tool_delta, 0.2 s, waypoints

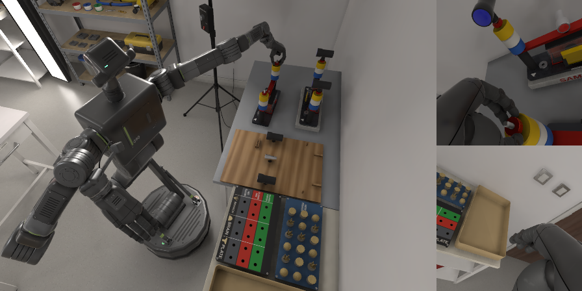R -252 676 278, 0 100 -1, 84 0 -54, 96, tips 15 -12 123, 21 106 124, 4 106 125, -13 107 122, -28 104 102. L 294 898 1286, 0 100 0, -99 0 -13, 19, tips 16 -30 124, 25 -67 126, 6 -61 124, -10 -42 56, -22 -42 51. Base. Camera 1126, -4 79 61, 100 5 0

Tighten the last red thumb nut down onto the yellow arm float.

R501499500501500500500 L500500501499500499499t500501500i500499500m500499500r500500500l501501501 B500500501
